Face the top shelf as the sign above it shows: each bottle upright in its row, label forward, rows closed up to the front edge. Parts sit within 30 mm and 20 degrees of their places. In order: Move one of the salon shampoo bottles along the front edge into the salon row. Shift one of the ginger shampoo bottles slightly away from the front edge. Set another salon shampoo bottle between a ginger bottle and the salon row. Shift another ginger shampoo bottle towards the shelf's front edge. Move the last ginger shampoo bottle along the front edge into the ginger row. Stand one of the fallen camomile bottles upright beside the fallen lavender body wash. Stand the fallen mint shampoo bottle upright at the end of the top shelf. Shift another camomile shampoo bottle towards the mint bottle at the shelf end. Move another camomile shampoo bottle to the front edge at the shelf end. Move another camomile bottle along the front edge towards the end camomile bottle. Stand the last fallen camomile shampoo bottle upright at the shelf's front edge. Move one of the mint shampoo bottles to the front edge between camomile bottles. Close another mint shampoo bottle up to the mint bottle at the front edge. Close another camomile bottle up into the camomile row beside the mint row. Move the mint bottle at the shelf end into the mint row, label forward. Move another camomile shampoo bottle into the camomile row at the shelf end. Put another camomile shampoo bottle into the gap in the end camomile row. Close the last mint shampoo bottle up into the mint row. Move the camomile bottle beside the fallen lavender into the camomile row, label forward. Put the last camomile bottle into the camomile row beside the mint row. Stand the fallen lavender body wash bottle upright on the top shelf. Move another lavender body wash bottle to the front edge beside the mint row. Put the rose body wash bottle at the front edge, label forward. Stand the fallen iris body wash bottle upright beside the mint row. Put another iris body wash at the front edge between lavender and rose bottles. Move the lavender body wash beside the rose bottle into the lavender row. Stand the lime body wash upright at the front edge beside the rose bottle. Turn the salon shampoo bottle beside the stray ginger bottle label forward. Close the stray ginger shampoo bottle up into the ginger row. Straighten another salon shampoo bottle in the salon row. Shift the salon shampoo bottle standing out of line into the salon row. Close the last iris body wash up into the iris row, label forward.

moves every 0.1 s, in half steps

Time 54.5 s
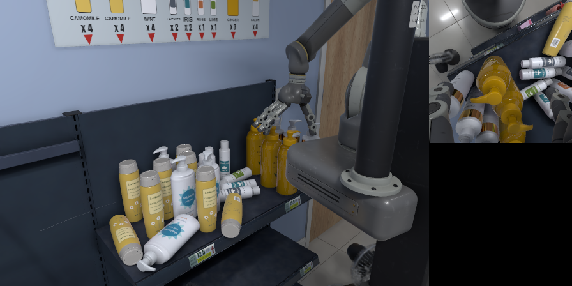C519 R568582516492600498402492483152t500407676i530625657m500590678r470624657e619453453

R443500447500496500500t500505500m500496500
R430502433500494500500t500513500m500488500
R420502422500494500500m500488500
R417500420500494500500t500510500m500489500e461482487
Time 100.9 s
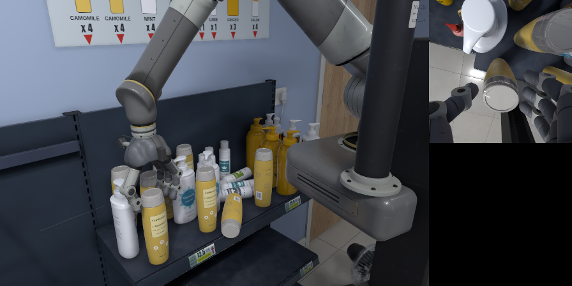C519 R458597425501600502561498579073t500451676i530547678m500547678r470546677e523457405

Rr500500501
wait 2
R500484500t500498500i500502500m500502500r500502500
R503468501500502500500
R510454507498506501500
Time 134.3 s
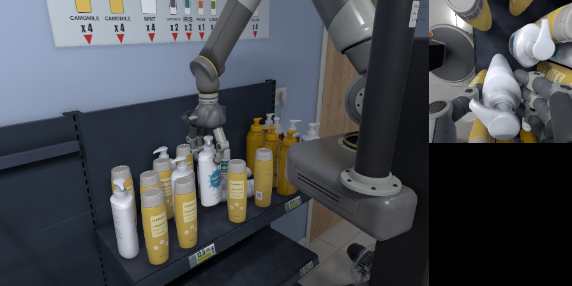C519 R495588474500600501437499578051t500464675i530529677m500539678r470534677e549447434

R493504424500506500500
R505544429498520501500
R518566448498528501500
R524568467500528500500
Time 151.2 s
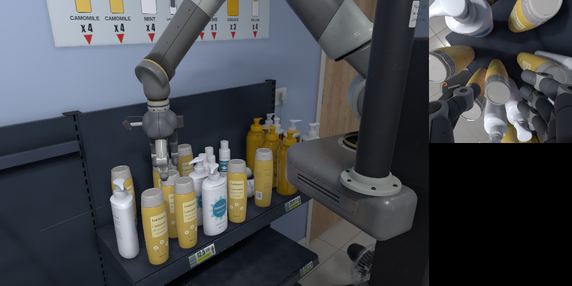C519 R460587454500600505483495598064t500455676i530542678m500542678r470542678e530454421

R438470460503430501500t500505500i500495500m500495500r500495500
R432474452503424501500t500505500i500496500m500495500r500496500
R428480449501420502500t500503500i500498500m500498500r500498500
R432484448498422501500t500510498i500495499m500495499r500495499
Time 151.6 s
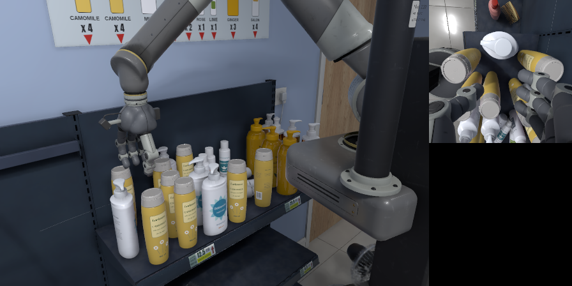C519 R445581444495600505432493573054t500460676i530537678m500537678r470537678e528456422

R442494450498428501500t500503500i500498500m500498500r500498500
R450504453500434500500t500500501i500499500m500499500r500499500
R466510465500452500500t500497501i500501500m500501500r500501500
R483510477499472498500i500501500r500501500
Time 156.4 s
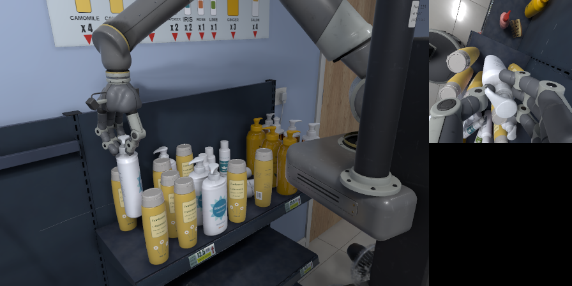C519 R438564445494600503416494554025t500480675i530506673m500528679r470519678e530454424

R529380557502538499500
R540386559502538499500
R555396563502540499500
R574422565504538500500
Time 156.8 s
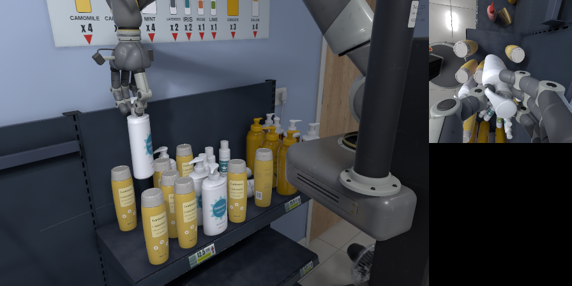C519 R447540458495600505435493576025t500480675i530506673m500528679r470518677e540447422

R589448569504536500500
R598482574504534500500
R597510576506534499500
R578540574505532497500
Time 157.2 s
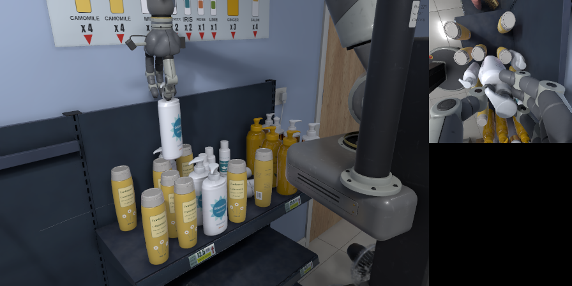C519 R467536474496599510458489590025t500480675i530506673m500528679r470518677e553441421

R554562570504532498500
R529588559504534498500
R515602546504532498500
R508614527502530499500e447532522
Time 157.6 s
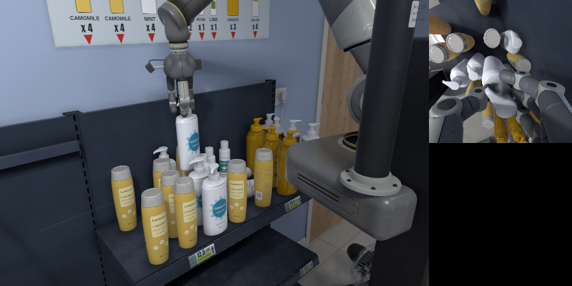C519 R475555488500599512482488598025t500480675i530506673m500528679r470518677e548444427

R502620510501528502500
R499618494503526501500t500522490m500473490
R497606484503522501500
R497560484501512502500
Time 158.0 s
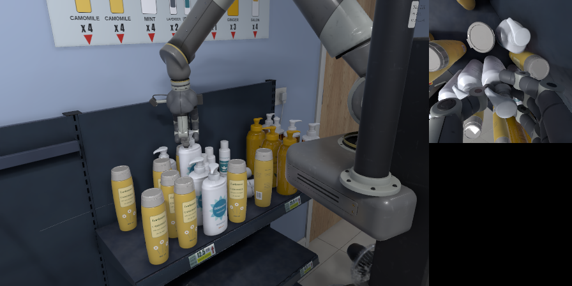C519 R476581488503599513502487599025t500480675i530506673m500528679r470518677e536453431

R499516494
R501494497500500500500
hold
hold
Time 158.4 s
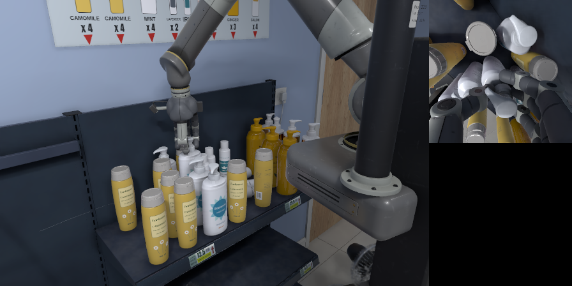C519 R476584487503599512503487599025t500480675i530506673m500528679r470518677e535454431

hold
R502494499
R502492499
R502492499
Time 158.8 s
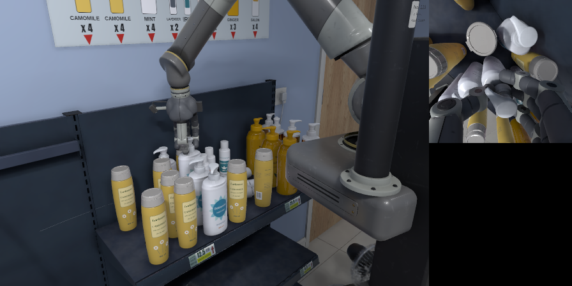C519 R475584487503599512503487599025t500480675i530506673m500528679r470518677e535453431

Rt500522491m500472489
hold
R502496499
hold
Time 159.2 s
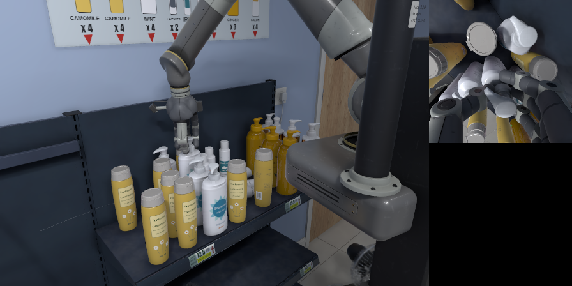C519 R475584487503599512503487599025t500479675i530506673m500527679r470518677e535453431

hold
hold
hold
R500512504500504500500
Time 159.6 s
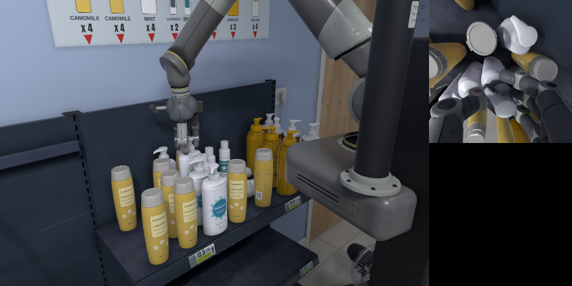C519 R475584487502599512504487599025t500479675i530506673m500527679r470518677e535453431

R500528509501506502500
R500532504503506501500
R499526494503506501500
R496520482500506500500
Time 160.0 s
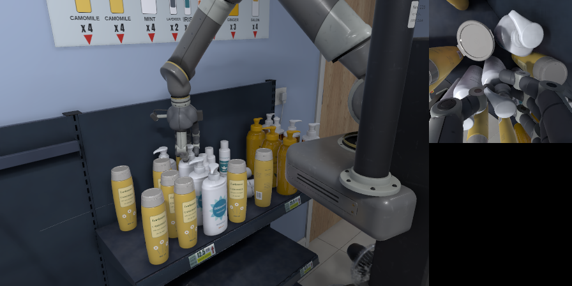C519 R475592487502599513509487599025t500479675i530506673m500527679r470518677e531456432

R495518480500504500500
R496516486
R499516494t500518493m500479493r500490497
R502508499t500506498m500493498r500497499
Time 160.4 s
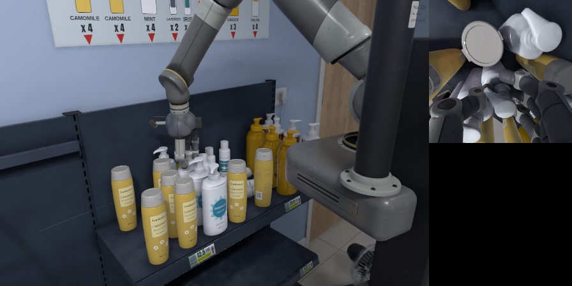C519 R474596485502599513510487599025t500479675i530506673m500527679r470518677e529458432

Rt500499500i500501500m500501500r500501500
R501500502t500498500i500502500m500502500r500502500
Rt500497500i500504501m500503500r500503500
R501500502t500496500i500505501m500503500r500504500
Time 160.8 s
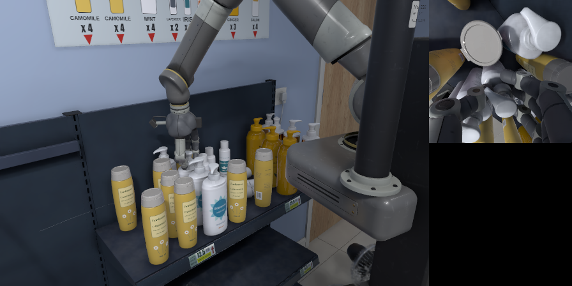C519 R474596485502599513510487599032t500476676i530509673m500531679r470521678e529458432

R501500502t500487500i500520503m500511499r500514500
Ri500521504m500507499r500516500
R501500502i500518503m500502499r500511500
Rt500496500i500510502m500497500r500503500
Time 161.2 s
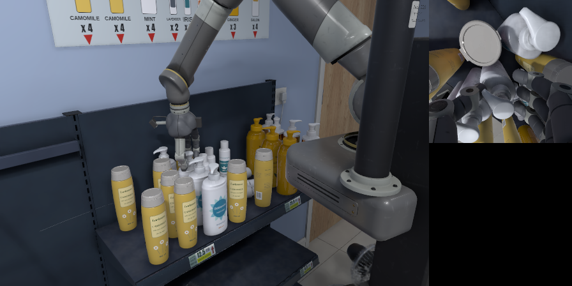C519 R474596485502599513510487599050t500464676i530530677m500537678r470536678e529458432

Rt500499500i500505501
Ri500503500
Ri500502500m500499500r500499500
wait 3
R500500500
R500502500
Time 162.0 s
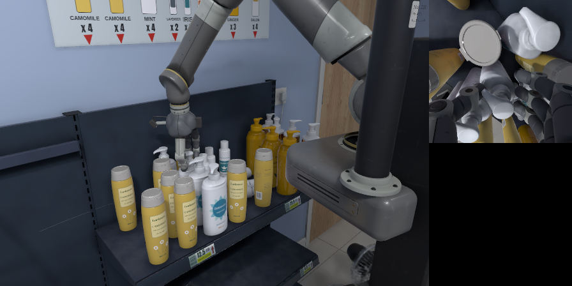C519 R474596485503599513510487599048t500464676i530534678m500535678r470534678e529459432

hold
hold
hold
R499484498500498500500
R501468497500492500500
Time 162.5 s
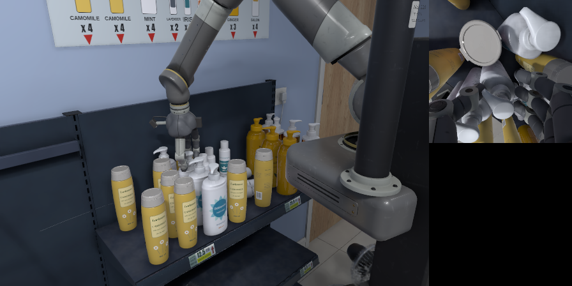C519 R474595485503599513509487599048t500464676i530534678m500535678r470534678e529458432

R503458497497480499500
R505458497497468497500
R505462502497460495500
R506466504499456494500
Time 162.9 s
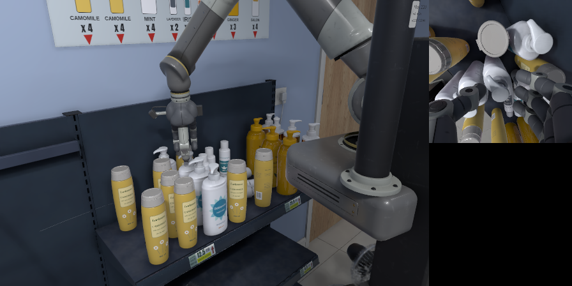C519 R475586485502599512487488598048t500464676i530534678m500535678r470534678e535454432

R505468506499450494500
R506470513499442494500t500496500i500505500m500504500r500504500
R506476522501434493500t500487500i500513500m500512500r500513500
R506484528504428494500t500486500i500514500m500514500r500514500
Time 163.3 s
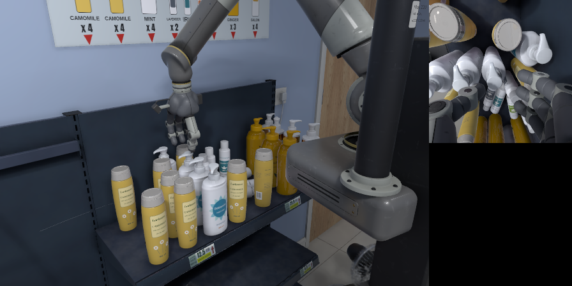C519 R476580488501599513445489583055t500460676i530539678m500539678r470539678e540451434

R505496531506424495500t500489500
R504502533506422495500i500505500
R503506534507420497500
R503506536509420500500
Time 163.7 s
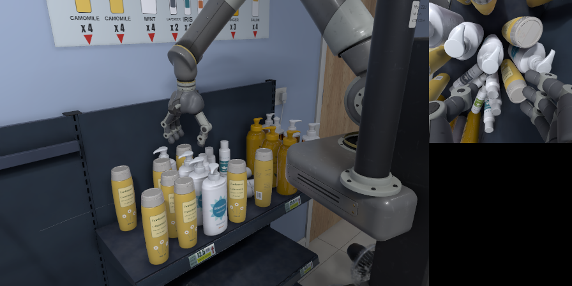C519 R477580495495598517408489537076t500450676i530548678m500549678r470548678e545451440

R505508535509422500500
R505508535507422501500
R503508536508420503500
R504508538507420506500
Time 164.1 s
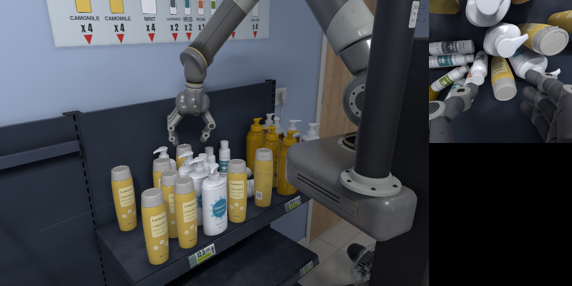C519 R477581503484597517404488477076t500450676i530548678m500549678r470549678e553452449

R505508535507422506500
R505510535505422506500
R503512531503422507500
R505514526503428507500
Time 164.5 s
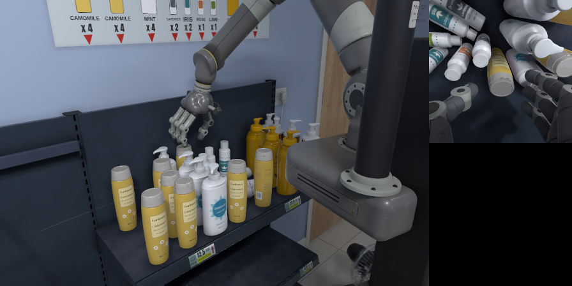C519 R478584510472596507434486426076t500449676i530549678m500549678r470549678e565458464

R505510520503444507500
R503506512503462505500
R500502504501480502500
hold
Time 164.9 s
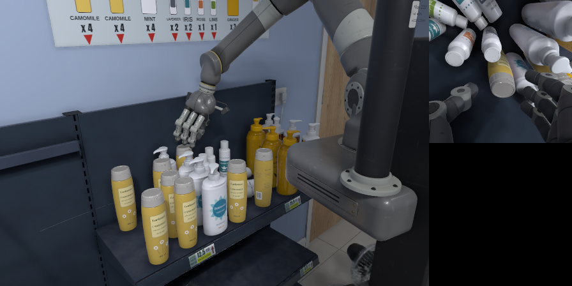C519 R479585513468595499461486409076t500449676i530549678m500549678r470549678e572464472

hold
hold
R495522498
R488544497500502500500
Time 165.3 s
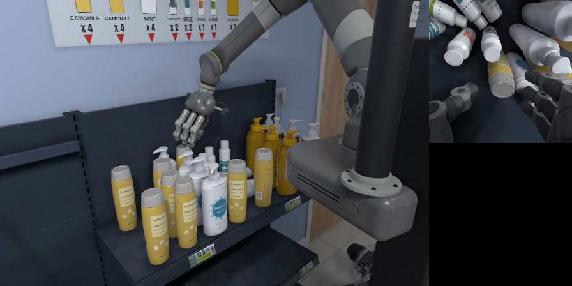C519 R478587513468595499461486409076t500449676i530549678m500549678r470549678e571465473

R481556498
R479554498t500504500i500496500m500496500r500496500
R484544499t500512500i500488500m500488500r500488500
R491528500t500512500i500488500m500488500r500488500
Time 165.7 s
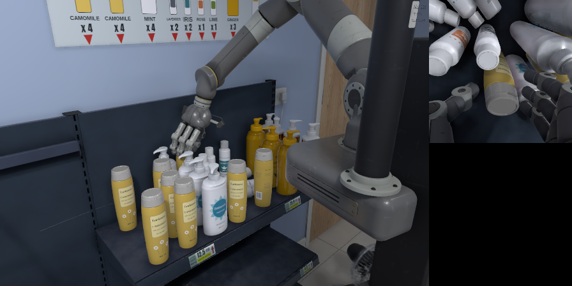C519 R474598512468595499460486409068t500453676i530544678m500545678r470544678e565471477

R496514502t500512500i500488500m500488500r500488500
Rt500512500i500488500m500488500r500488500
R502500504t500504499i500499500m500498500r500498500
Rt500515496i500496499m500493498r500494498
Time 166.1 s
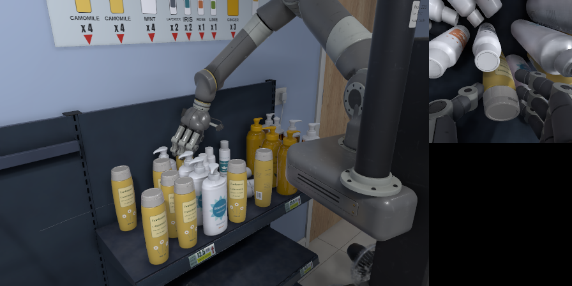C519 R474600513468595499460486409051t500461677i530531678m500536679r470536679e565473478

R502502504t500526491i500492497m500487496r500488496
Rt500528490i500489497m500484496r500484496
Rt500529490i500489497m500480495r500480495
Rm500479495
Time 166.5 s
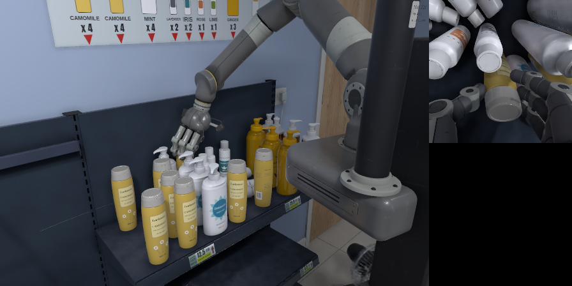C519 R474600513468595499460486409048t500466675i530522675m500537678r470537678e565473478

Rr500479495
Ri500499500
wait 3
R500498500
R500492500
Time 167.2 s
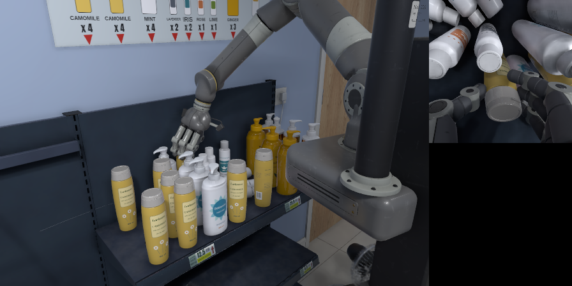C519 R474600513468595499460486409048t500466675i530519674m500537678r470537678e565473478

R500484500
R500474500
R502470499
R502476499
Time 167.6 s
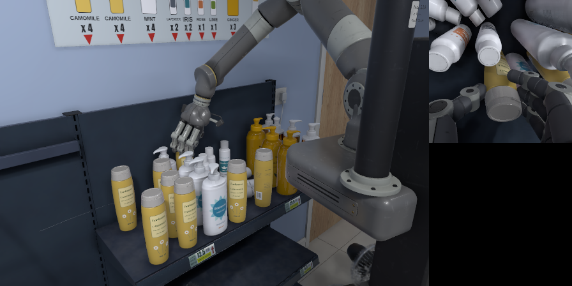C519 R474596513468595500460486409048t500466675i530519674m500537678r470537678e566471477

hold
hold
hold
R502482499
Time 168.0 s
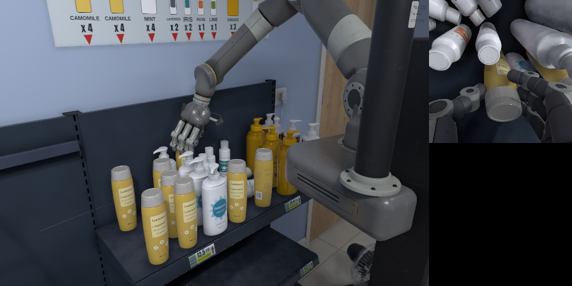C519 R474595513468595499460486409048t500466675i530519674m500537678r470537678e566470476

R501466497
R501452497
R501444497
R503438501
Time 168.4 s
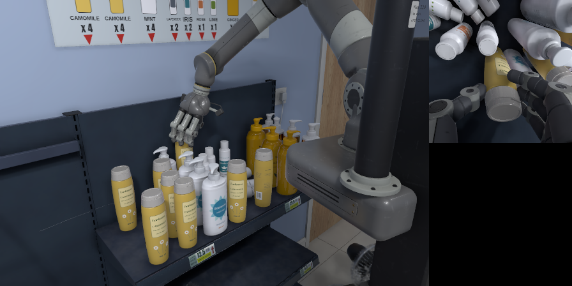C519 R474585513468595500460486409048t500466675i530519674m500537678r470537678e568466473

R503434501
R502434499499498503500
R502434499
R504432498500498500500
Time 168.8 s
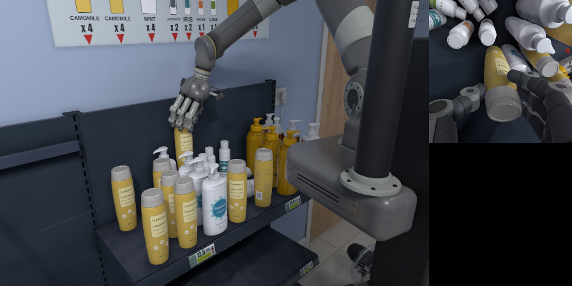C519 R474571513467594499461485409048t500466675i530519674m500537678r470537678e572460469

R502430495
R504428489500498500500
R503422483
R500412467500496500500
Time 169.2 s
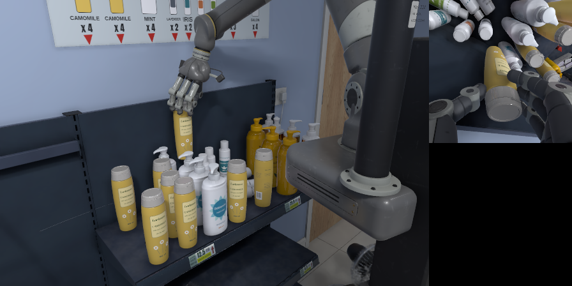C519 R475554510467595499463486408048t500466675i530519674m500537678r470537678e575454462

R495408447500494500500
R481418425500494500500
R466434408498492501500t500526492m500478495r500478495
R453456398498492501500
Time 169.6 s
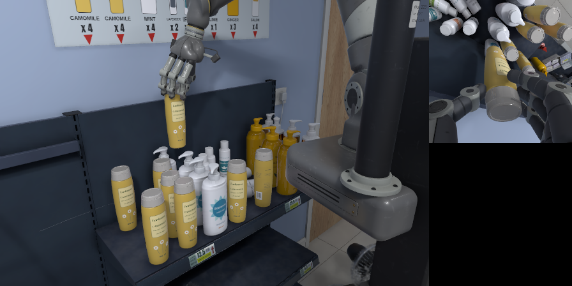C519 R469538492467594497468486406048t500466675i530519674m500537678r470537678e576446450

R449476394499494498500
R444498389499494498500
R444518394500494500500
R447542410498494501500
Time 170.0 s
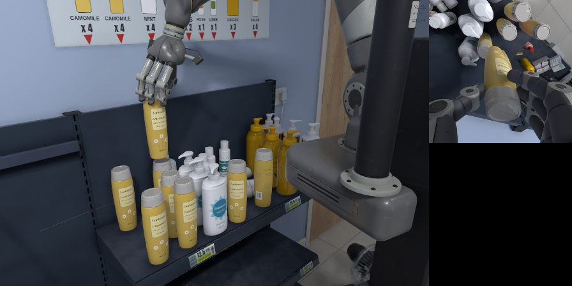C519 R457540469469595496472486405048t500465675i530519674m500536678r470537678e569444443

R454566429499496503500
R460590446
R464606455500498500500
R471616465500498500500
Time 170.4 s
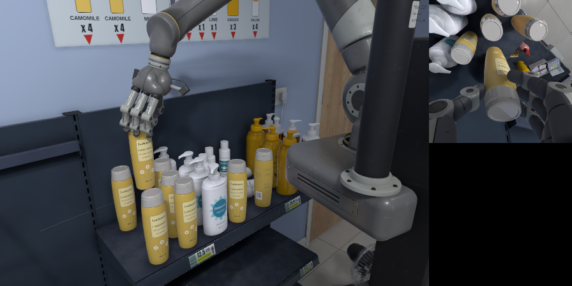C519 R448562457469595495473486405048t500465675i530519674m500536678r470537678e558449448

R474620472
R477620478
R475616483
R476604491
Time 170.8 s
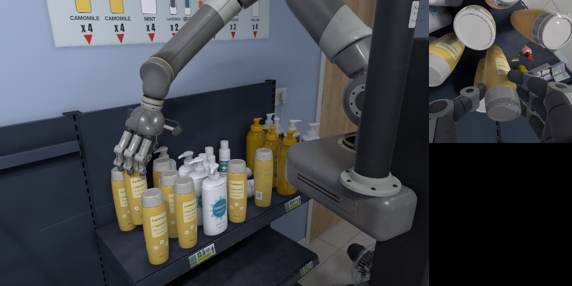C519 R442588452469595494473486405048t500465676i530519674m500536678r470537678e543460453

R480586496501502502500
R488560499
R496536500t500521494m500485496r500484496
R499514503t500507498m500495499r500495499
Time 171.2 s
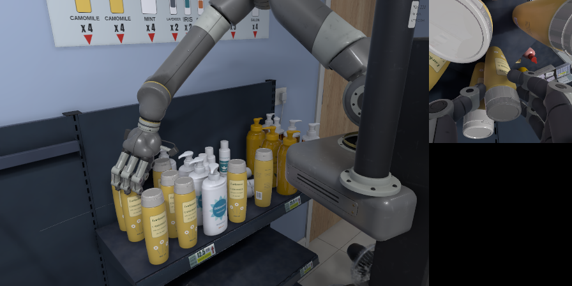C519 R439600451469595495473486405048t500465676i530519674m500537678r470537678e534467455

Rt500499500i500501500m500501500r500501500
R500500500t500498500i500502500m500502500r500502500
Rt500497500i500504500m500503500r500503500
R501500497t500496500i500505500m500503500r500503500
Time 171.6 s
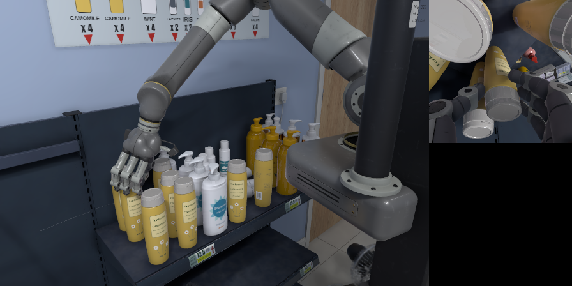C519 R439600451469595495473486405054t500462676i530522674m500540679r470540678e534467455

Rt500487500i500521503m500511500r500512500
Rt500485500i500525503m500512500
Rt500489500i500521503m500507500r500506500
R500500500t500495500i500511501
